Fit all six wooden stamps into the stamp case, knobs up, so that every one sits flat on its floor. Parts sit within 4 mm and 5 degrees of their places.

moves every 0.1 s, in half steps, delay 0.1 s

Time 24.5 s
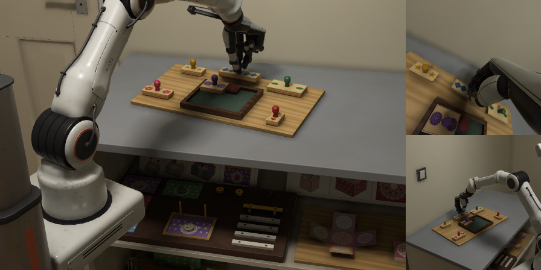C530 R522716731500600500548500588009t521554676i530585678m506584677r486557590l470556581e452621616

R475440419500496500500
R471462405
R469482399499498504500
R467494398499496504500
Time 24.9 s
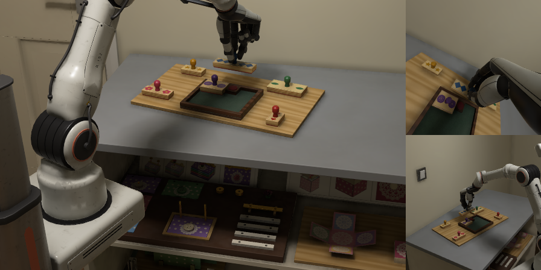C530 R515705711501600502547498588009t521554676i530585678m506584677r486557590l470556581e443609600

R467506393
R466516397497496501500
R470534409
R478546429497498503500
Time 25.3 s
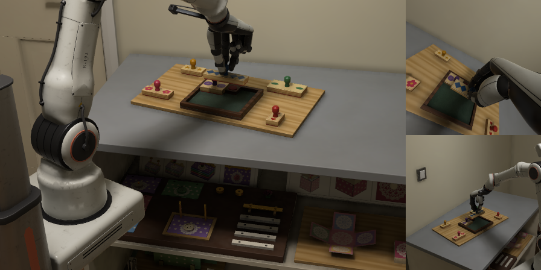C530 R508707692501600502545498589009t521554676i530585678m506584677r486557590l470556581e435603586

R486546455497498503500
R493538478
R498524493
R499512496
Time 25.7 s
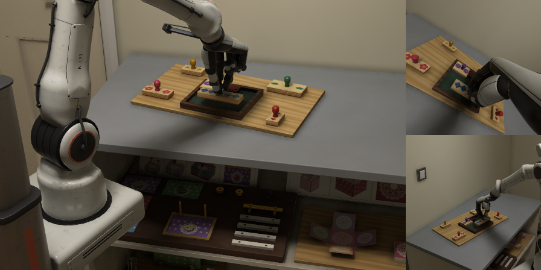C530 R506717684500600501544499590009t521554676i530585678m506584677r486557590l470556581e435602585

hold
hold
hold
hold
hold
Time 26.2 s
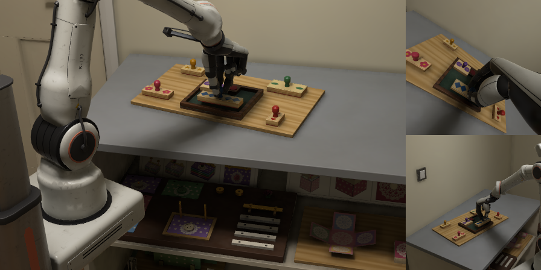C530 R506718684499600501544500590009t521554676i530585678m506584677r486557590l470556581e435602585

R499500497500498500500
R499504497499496502500
R501508498
R501510498502498501500
R499508497502500501500
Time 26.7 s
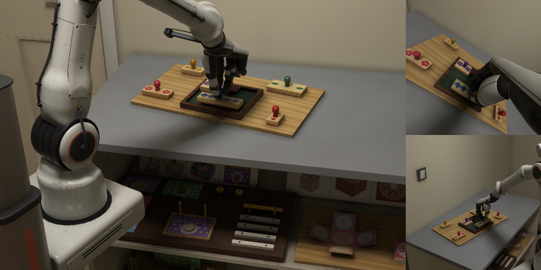C530 R506719684498600500542500591009t521554676i530585678m506584677r486557590l470556581e436603586

R499508496
R499508496
R501510496
R501508496
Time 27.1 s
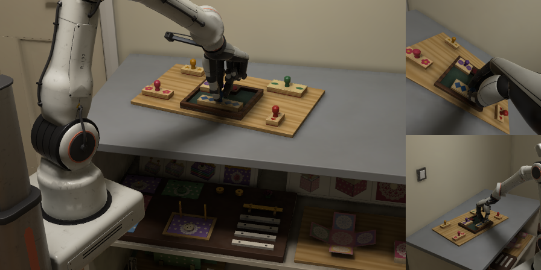C530 R506721683498600501542500591009t521554676i530585678m506584677r486557590l470556581e437603587

R499506497
R499502497
hold
hold
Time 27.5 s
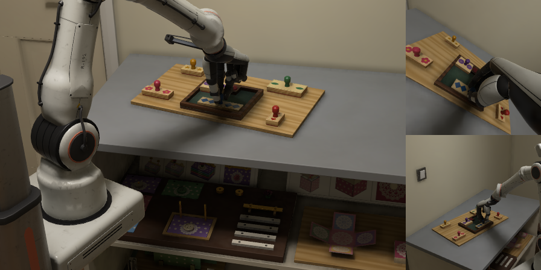C530 R506722683498600501542500591009t521554676i530585678m506584677r486557590l470556581e437603587

Rt501512496i499494498m500495498
Rt500503499i500499499m500499499
Rt500499500i500501500m500501500
Rt500498500i500501500m500501500
Rt500498500i500502500m500502500
Rt500498500i499502500m500503500
Rt500497500i499503500m500504500
Ri499503500
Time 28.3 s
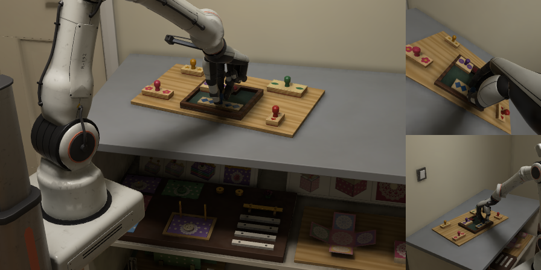C530 R506723683498600501542500591016t521551676i530589678m506588677r486557590l470556581e437603587

Ri500502500m500501500
Rt500496500i502500500m501499500r500500502l500500502
Rt501496500i503498500m502498501r500500503
Rt501496500i503498500m502499501l500500503
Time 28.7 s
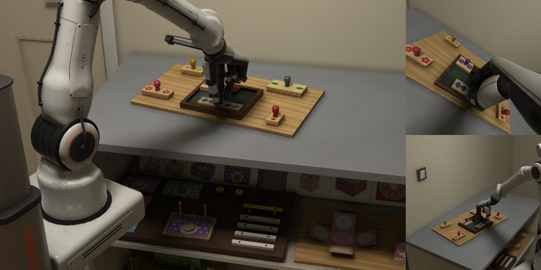C530 R506723683498600501542500591021t521546676i532589678m507588677r486557592l470555583e437603587

Rm502500501
hold
hold
hold
R503476497500502500500t500495501i500504500m501505500
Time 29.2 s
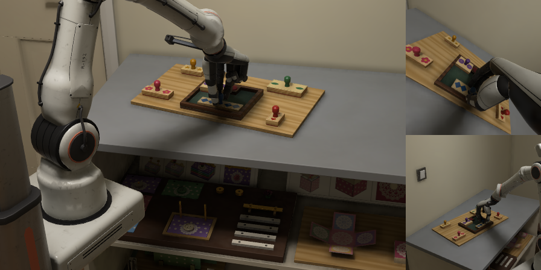C530 R506723683498600501542500591023t521545676i533589678m509589678r486557593l470555584e437603587

R513456492500504500500t500492500i501508500m501510499r500500501
R543458479501514498500m500509500
R569480466498526499500m500504500
R583492461498532499500t500498500
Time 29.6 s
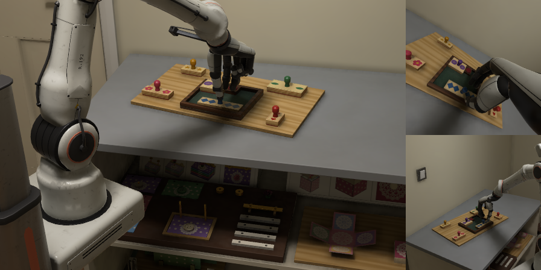C530 R514716679498600501552500585039t521537676i534596678m509598678r486557594l470555584e436603585

R585496462499532497500m500499500
R586498460499532497500
R586498460499532497500
R578500463499528497500
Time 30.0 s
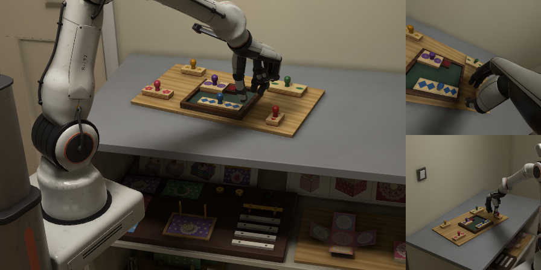C530 R535715670498600501573500569039t521536676i534597678m509597678r486557594l470555584e441604586

R565500470497524497500
R548504476497520497500
R531508483499512497500
R516508491499506497500
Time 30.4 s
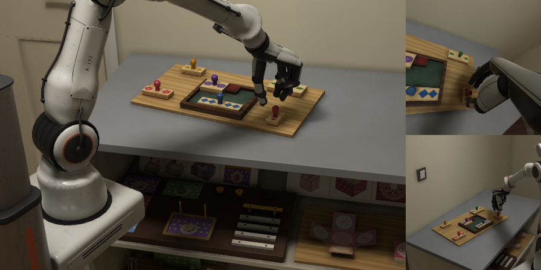C530 R544716665499600501580501560039t521536676i534597678m509597678r486557594l470555584e446606587

hold
hold
hold
hold
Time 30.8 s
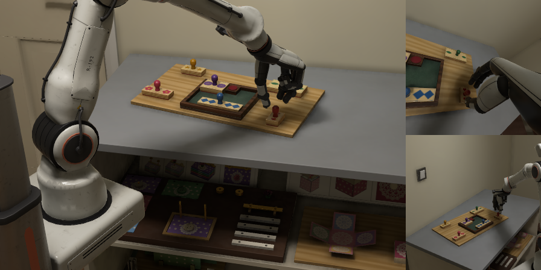C530 R545717665500600500581500559039t521536676i534597678m509597678r486557594l470555584e446606588

R499514497t500505500i500494500m500495500
R496530499t500511500i500489500m500489500
R496536499t500511500i500488500m500488500
R498526499t500505500i500494500m500495500
